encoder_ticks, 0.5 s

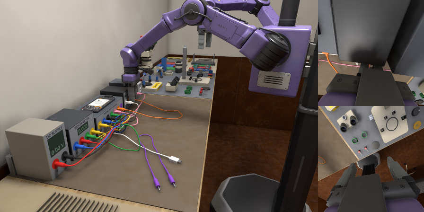R joints 139 39 61 106 94 104 -157, 447 -142 260, 0 0 -100, 0 -100 0, 94. L joints 122 4 -4 68 19 -64 29, 618 302 51, 0 0 -100, 30 -95 0, 16. Torso joints 637. Base. Camera -35 1086 412, 50 -78 -37, -84 -54 0
3632,2487,2741,3249,3120,3232,264,94,3441,2096,2002,2819,2261,1321,2372,16,637,0,0,2048

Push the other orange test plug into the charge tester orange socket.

3632,2487,2741,3248,3120,3232,264,94,3441,2096,2002,2820,2261,1322,2372,31,637,0,0,2048
